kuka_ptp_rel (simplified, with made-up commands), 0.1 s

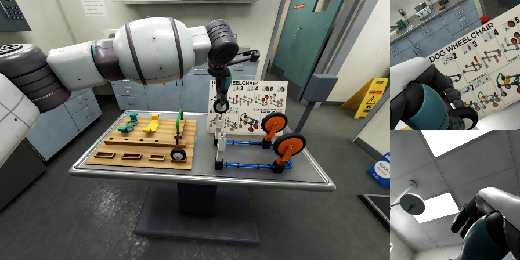R joints 50 27 45 95 141 -72 -54, 599 -557 308, 57 81 13, 0 -16 99, 50, tips 22 23 153, 30 93 155, 6 93 155. L joints 134 24 -87 95 62 -79 75, 839 -80 256, 5 -9 -99, -100 1 -5, 12, tips 22 -43 152, 34 -74 154, 10 -75 154. Torso joints 290. Base. Head 3 36. Camera 262 4 510, 81 4 -59, 5 -100 0

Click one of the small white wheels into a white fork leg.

R: GRIP(51.0)
L: PTP_REL {A1 -0.65, A2 0.07, A3 -0.22, A4 0.28, A5 -0.71, A6 0.27, A7 0.36}
L: GRIP(0.2)
